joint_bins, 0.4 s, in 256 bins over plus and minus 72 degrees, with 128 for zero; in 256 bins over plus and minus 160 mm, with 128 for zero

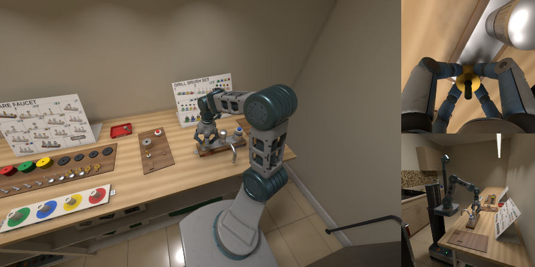R joints 52 -70 12 113 0 55 -147, 488 -27 78, 0 0 -100, -97 26 0, 33, tips 0 -26 156, 26 0 157, 0 26 156, -26 0 157. Torso joints 572. Base. Head -16 47. Camera 17 141 683, 65 -19 -73, -28 -96 0

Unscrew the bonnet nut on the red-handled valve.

127 128 127 129 129 127 138 68 128 110 135 155 128 141 128 154 141 101 128 141 128 128 128 128 128 128
